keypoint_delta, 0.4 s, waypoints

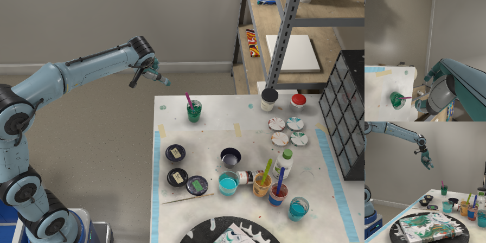R -79 1014 1017, 60 78 17, -65 35 68, 38, tips 18 17 148, 18 94 149, 8 51 88, -12 48 78, -26 47 71. Camera 2026, 0 78 63, 100 0 0

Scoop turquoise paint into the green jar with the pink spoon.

done
